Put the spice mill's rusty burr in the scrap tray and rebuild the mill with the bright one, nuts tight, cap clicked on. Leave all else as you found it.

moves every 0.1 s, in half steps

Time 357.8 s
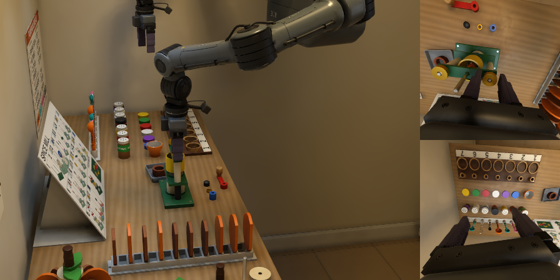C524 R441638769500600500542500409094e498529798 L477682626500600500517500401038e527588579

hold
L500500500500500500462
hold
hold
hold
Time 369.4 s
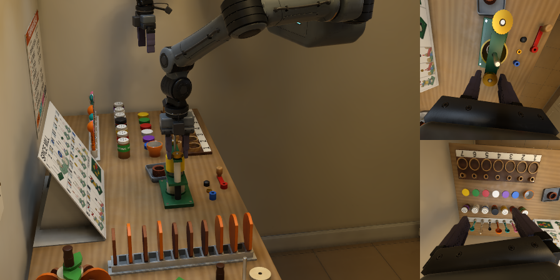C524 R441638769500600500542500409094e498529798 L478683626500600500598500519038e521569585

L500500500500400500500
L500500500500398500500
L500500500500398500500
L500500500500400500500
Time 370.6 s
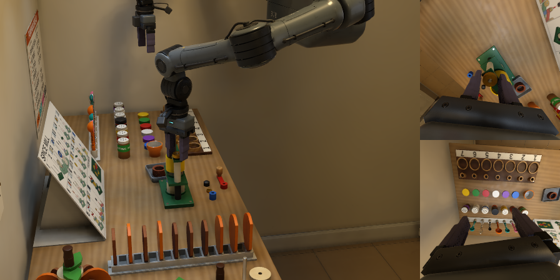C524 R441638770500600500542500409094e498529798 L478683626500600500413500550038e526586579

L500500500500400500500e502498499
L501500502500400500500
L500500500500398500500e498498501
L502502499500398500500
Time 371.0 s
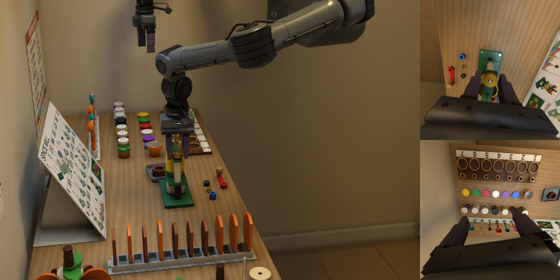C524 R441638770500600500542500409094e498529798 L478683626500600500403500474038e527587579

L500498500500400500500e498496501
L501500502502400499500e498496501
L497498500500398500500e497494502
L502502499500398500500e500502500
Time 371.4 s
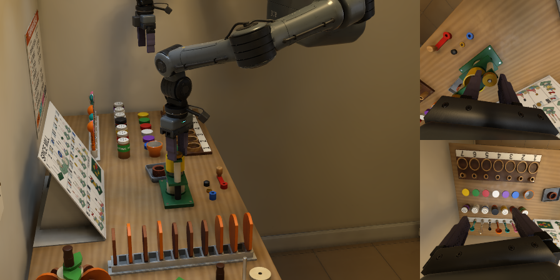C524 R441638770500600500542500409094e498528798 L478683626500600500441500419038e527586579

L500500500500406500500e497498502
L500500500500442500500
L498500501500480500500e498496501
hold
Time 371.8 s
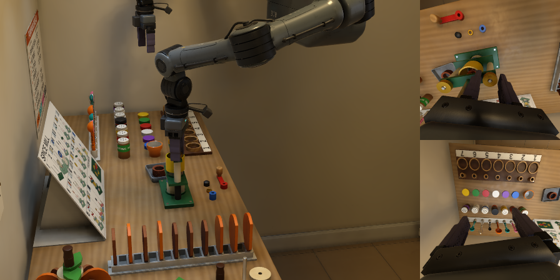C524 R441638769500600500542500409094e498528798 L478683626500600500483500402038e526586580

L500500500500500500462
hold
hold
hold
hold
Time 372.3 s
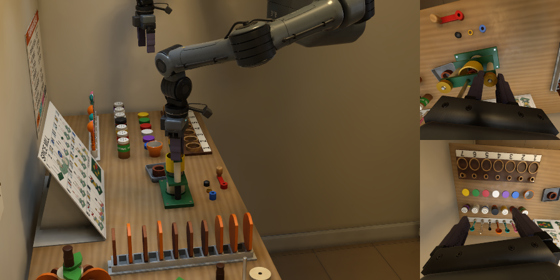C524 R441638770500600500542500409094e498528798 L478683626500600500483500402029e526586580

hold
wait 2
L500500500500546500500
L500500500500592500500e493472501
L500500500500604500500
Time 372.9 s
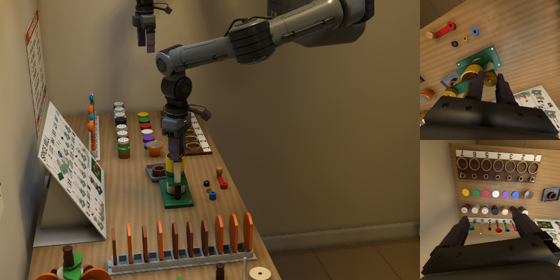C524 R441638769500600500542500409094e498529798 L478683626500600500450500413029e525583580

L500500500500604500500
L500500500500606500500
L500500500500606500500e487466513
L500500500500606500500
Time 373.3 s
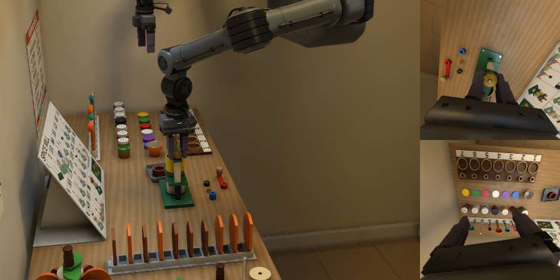C524 R441638769500600500542500409094e498528798 L478683626500600500406500466029e523577581

L500500500500606500500
L500500500500606500500
L500500500500606500500e488464517
L500500500500606500500
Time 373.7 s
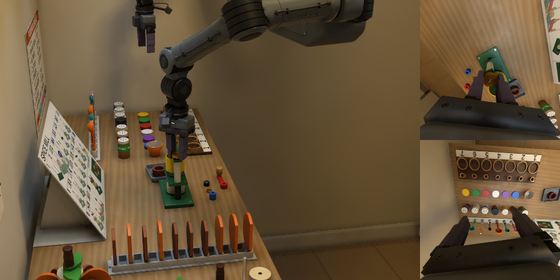C524 R441638769500600500542500409094e498528798 L478683626500600501416500554029e521570584

L500500500498606501500
L500500500498606501500e493484508
L500500500500606500500e497492502
L500500500500606500500e497492502
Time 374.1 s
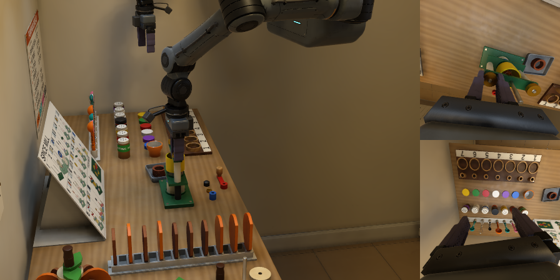C524 R441638770500600500542500409094e498528798 L478683626500600500482500598029e519566587

L500500500500604500500e499498498
L500500500500606500500e501504494
L500500500500606500500e499498498
L500500500500606500500e499498498
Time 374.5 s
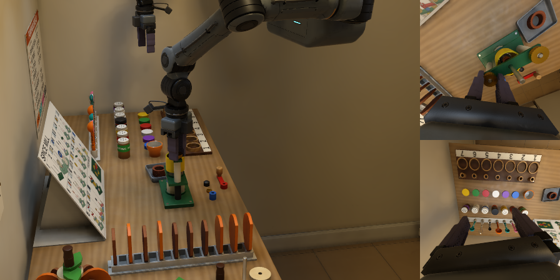C524 R441638770500600500542500409094e498528798 L478683626500600500559500581029e519565587

L500500500500606500500e499500496
L500500500500608500500e499498498
L500500500500608500500e499498498
L500500500500608500500e499498498
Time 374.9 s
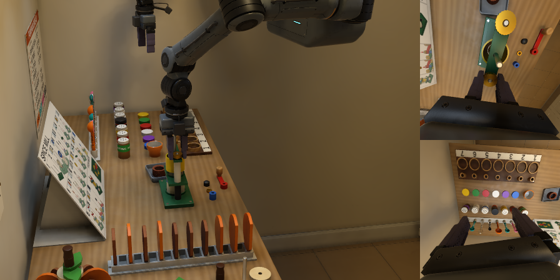C524 R441638770500600500542500409094e498528798 L478683626500600500599500514029e519565587

L500500500500600500500e498496501
L500500500500564500500
hold
L500500500500504500500
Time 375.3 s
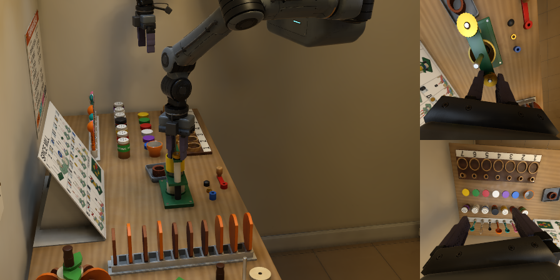C524 R441638770500600500542500409094e498528798 L478683626500600500595500467028e519565588

hold
L500500500500502500514
hold
hold
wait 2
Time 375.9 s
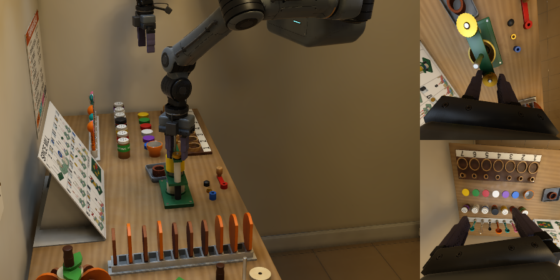C524 R441638770500600500542500409094e498528798 L478683626500600500594500467042e519565588

hold
L500496500
L500484500
L500468500500500500494
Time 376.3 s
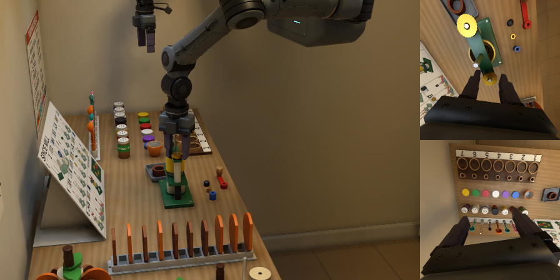C524 R441638770500600500542500409094e498528798 L478681626500600500594500467042e519564587

L506452501500490500500
L515442503500480500500
L530458509500478500500
L547482512500476500500
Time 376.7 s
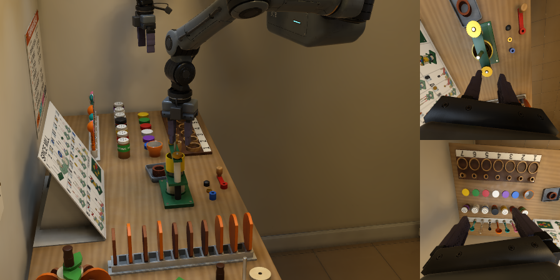C524 R441638769500600500542500409094e498528798 L481671627499600500598501478036e522557583

L565508515499472498500
L575528518500466500500
L569550517502464499500
L558568513502464499500
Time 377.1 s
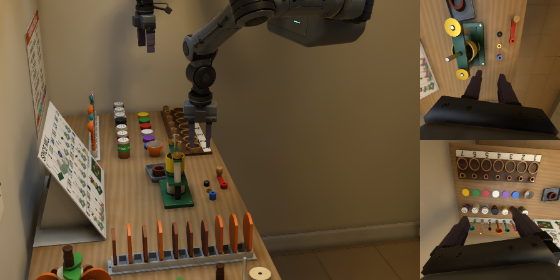C524 R441638769500600500542500409094e498528798 L496677630500600500600500502036e525562579

L541578511500464500500
L530584509500464500500
L519588505500464500500
L512588503500464500500
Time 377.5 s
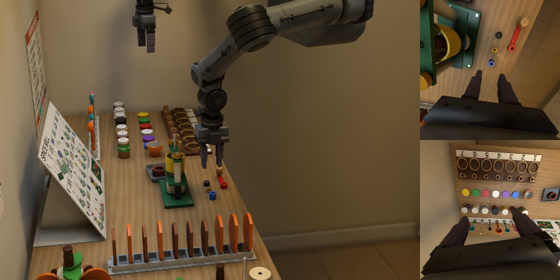C524 R441638770500600500542500409094e498528798 L503695632500600500595500530036e525578579

L507576502500468500500
L503562500500476500500
L499540498501486502500e513544500
L500520500e514532495
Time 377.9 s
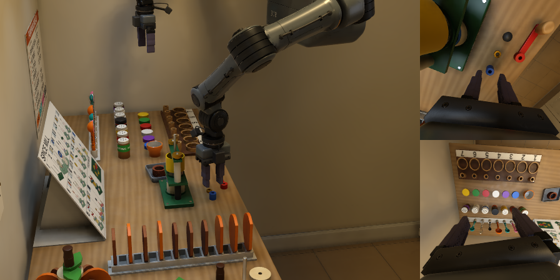C524 R441638770500600500542500409094e498528798 L504709633500600500588500548036e527591581

L502506499498500501500e508514497
hold
L498500501
hold
L500502500
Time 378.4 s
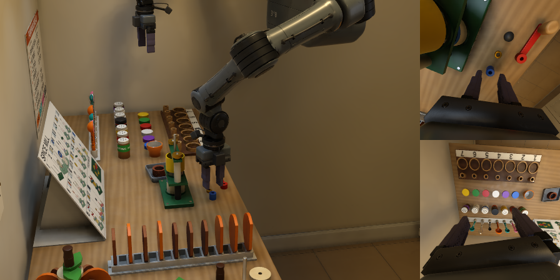C524 R441638769500600500542500409094e498528798 L504710632500600500588500548036e528592581

L500512500
L500526500
L501538502
L501544502
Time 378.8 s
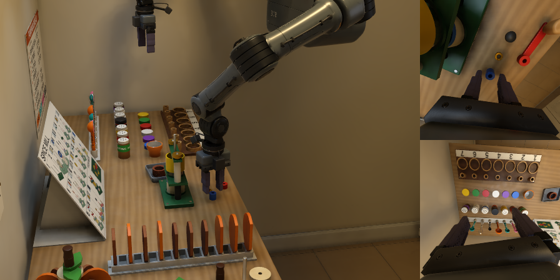C524 R441638769500600500542500409094e498528798 L504714633500600500588500548036e528596583

L500532500
L500516500
L499506498
hold
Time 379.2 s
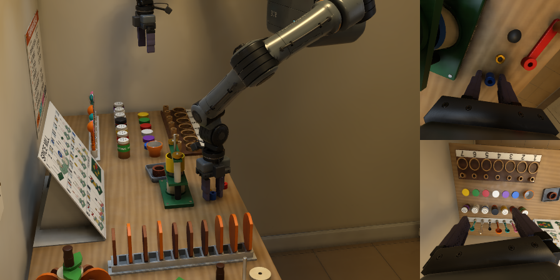C524 R441638769500600500542500409094e498528798 L504720633500600500588500548036e528599584

hold
L500500500500500500464
hold
hold
hold
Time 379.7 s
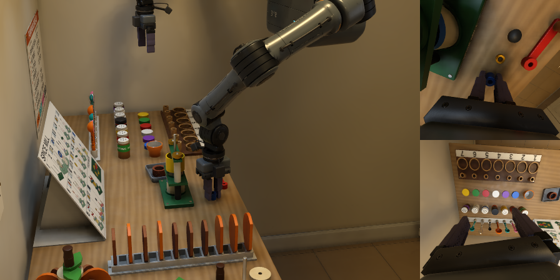C524 R441638770500600500542500409094e498528798 L504720632500600500588500548020e528599584

hold
hold
hold
hold
L500486500
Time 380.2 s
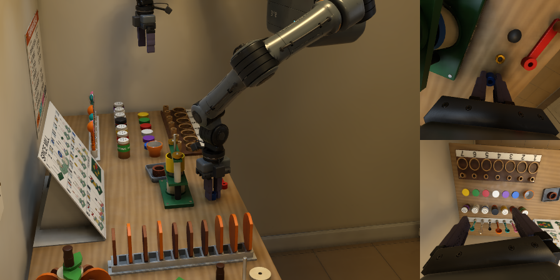C524 R441638770500600500542500409094e498528798 L504720632500600500588500548020e528599584

L500470500500498500500
L499464498500484500500
L500466500502472499500
L500466500502466499500
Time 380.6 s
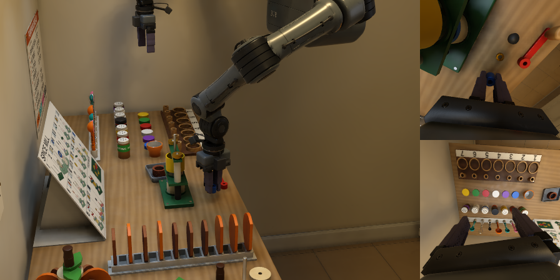C524 R441638770500600500542500409094e498528798 L504713633500600500582500557020e529596581

L500464500500464500500
L500464500500462500500
L500464500499462498500
L499464498499462498500
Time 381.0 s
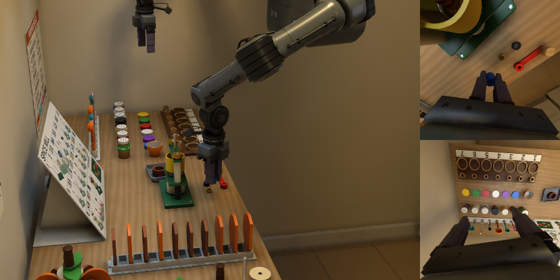C524 R441638769500600500542500409094e498528798 L504705633500600500562500578020e531594577

L500464500500464500500
L500464500500464500500
L500464500500462500500
L500464500500462500500
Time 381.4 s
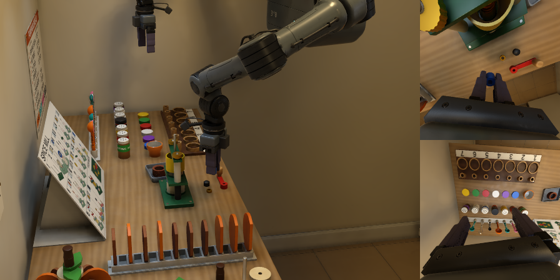C524 R441638769500600500542500409094e498528798 L504697633500600500537500593020e532592574

L500464500500464500500
L500464500500464500500
L498464501500462500500
L496464501499462498500e496482495
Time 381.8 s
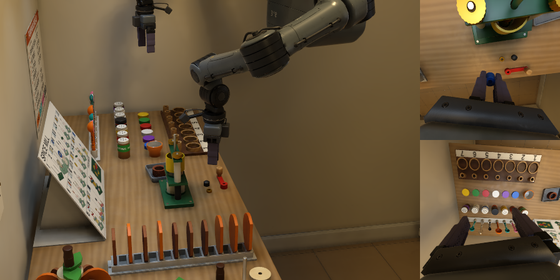C524 R441638769500600500542500409094e498528798 L504688633499600500509500600020e533589572

L496464501499464498500e490468497
L494464502500464500500e489460499
L494464502500462500500e492466499
L494466502500462500500e490464503
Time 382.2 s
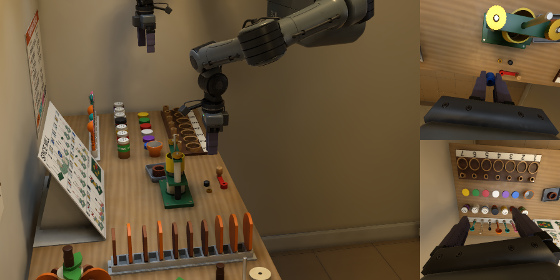C524 R441638769500600500542500409094e498529798 L503681633500600500484500599020e531582572

L491466502500464500500e490462503
L488464501500464500500
L488466501500462497500e494470502
L487468503500462497500e489460509
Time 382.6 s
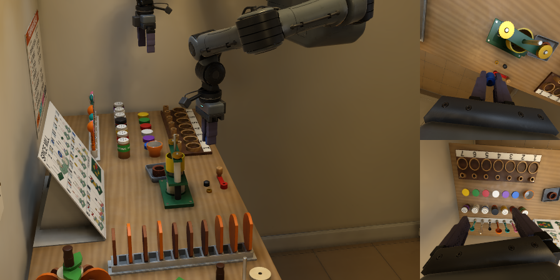C524 R441638770500600500542500409094e498529798 L501673633500600500453500588020e529575573

L482466504500464500500e492464506
L480470503500464500500e490464510
L478472504500464500500e490468510
L475472504500462500500e493478511
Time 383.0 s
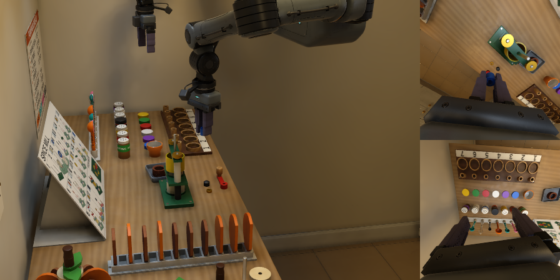C524 R441638769500600500542500409094e498529798 L496666634500600500430500572020e527567575

L475474504500462500500e493486508
L472478506500464500500e489476516
L468484507500464500500e486474524
L469486506500464500500
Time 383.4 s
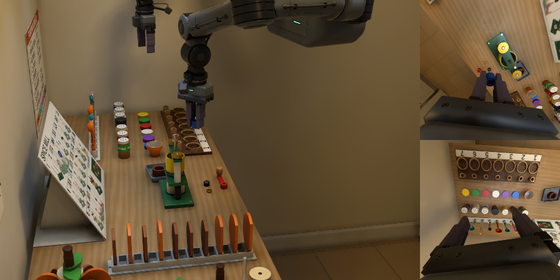C524 R441638770500600500542500409094e498529798 L490661635500600500413500549020e525562578

L465486507500462500500e487484523
L465492507500462500500e485482527
L465492507500464500500e487490523
L464496505500464500500
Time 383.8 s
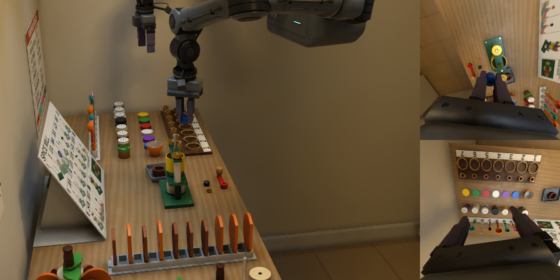C524 R441638770500600500542500409094e498528798 L482658637500600500402500522020e522559583

L466504506498462501500
L472514506498462501500
L479522506501464502500
L487526503501468502500
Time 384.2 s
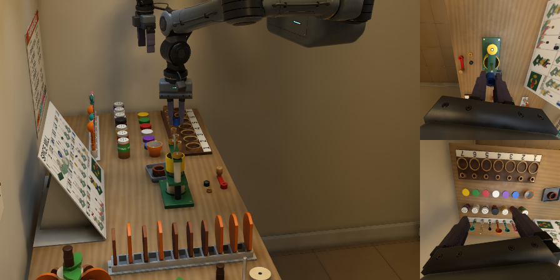C524 R441638770500600500542500409094e498529798 L476661638500600500400500496020e520564587

L494526499500476500500
L498522501500486500500
L500514500
L500508500
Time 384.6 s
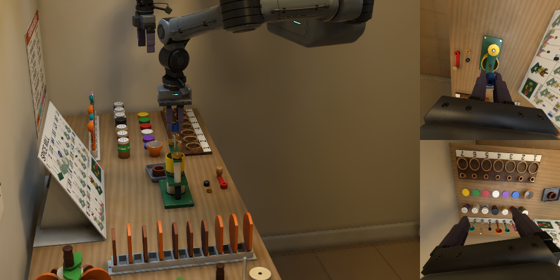C524 R441638770500600500542500409094e498529798 L475666638500600500402500480020e519568587

L500502500
hold
hold
L500506500
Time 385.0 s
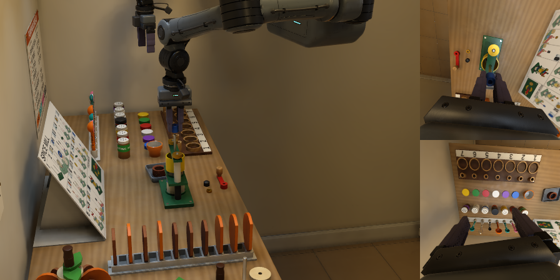C524 R441638770500600500542500409094e498529798 L475666638500600500402500481020e519568587

L500514500
L500520500
L500524500
L500536500
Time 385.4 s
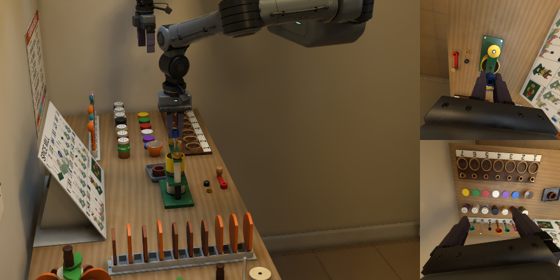C524 R441638769500600500542500409094e498529798 L475671638500600500402500481020e519570588

L500546500
L500548500e497522510
L500542500
L500528500
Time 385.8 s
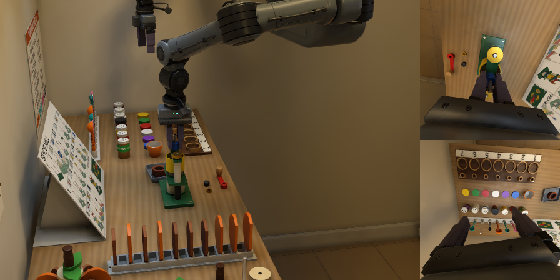C524 R441638770500600500542500409094e498529798 L475681638500600500402500481020e518576590

L500514500
hold
hold
L500500500
hold
L500500500500500500516
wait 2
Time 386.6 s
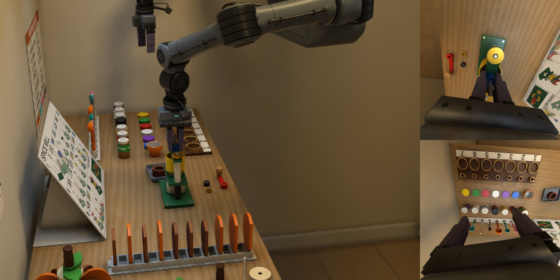C524 R441638770500600500542500409094e498529798 L475682638500600500402500481020e518577591

hold
hold
hold
L500498500
L500486500
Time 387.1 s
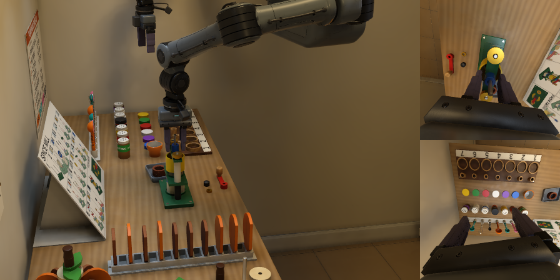C524 R441638770500600500542500409094e498529798 L475682638500600500402500481036e518577590

L499470498
L499442498
L503420500499500498503
L508420504
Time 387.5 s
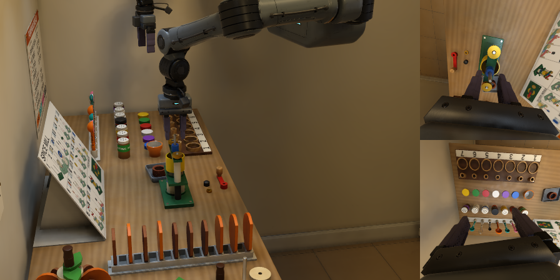C524 R441638769500600500542500409094e498529798 L475670638500600500402500481036e519570588

L519436508500500500500e505446491
L541462514e507448489
L563484519e509472485
L582504527e509500483
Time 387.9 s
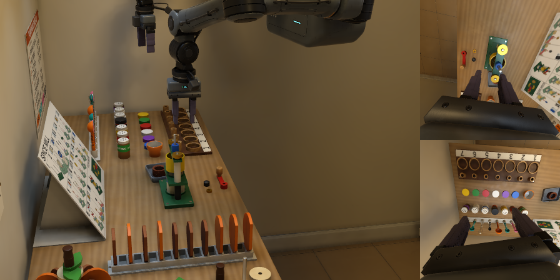C524 R441638769500600500542500409094e498528798 L482661640499600500402499481039e521561585

L589520530e506516485
L589538530e500528497
L582552527
L568570523
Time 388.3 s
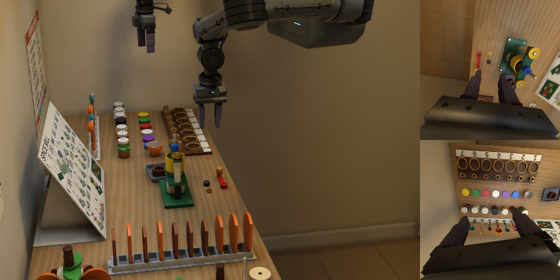C524 R441638769500600500542500409094e498529798 L501667647499600500402499481039e521567584

L553582519
L538592513e501576512
L526598508
L512600503
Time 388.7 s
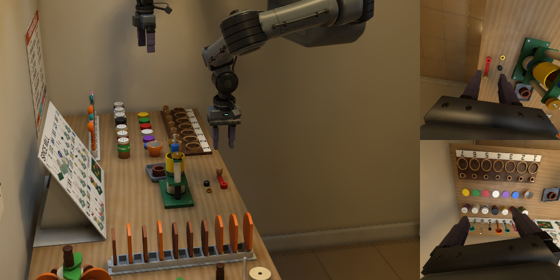C524 R441638770500600500542500409094e498528798 L512688650500600500402500481039e521583587

L505598504
L501584502
L500566500
L499542498
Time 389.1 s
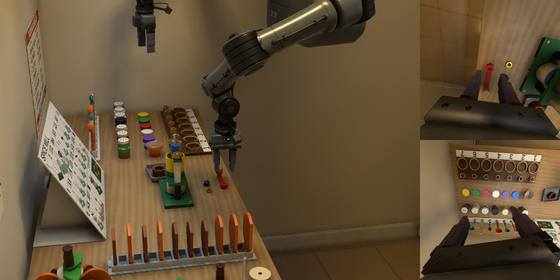C524 R441638770500600500542500409094e498529798 L513707651500600500402500481039e523595591

L500520500
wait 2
L500500500
hold
L500502500
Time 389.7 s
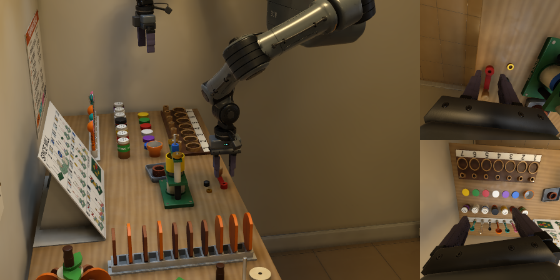C524 R441638770500600500542500409094e498529798 L513710651500600500402500481039e524597591

L500514500500498500500e499504506
L500528500e500512510
L501540502e504522512
L500546500
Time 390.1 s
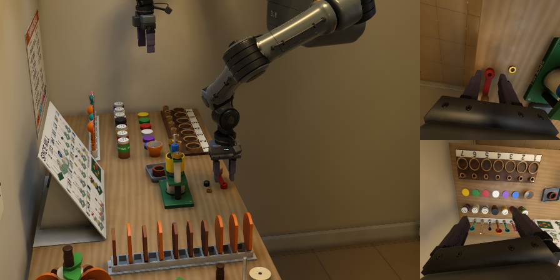C524 R441638769500600500542500409094e498529798 L513716651500600500402500480039e524600593

L500536500
L498518501
L500506500
hold
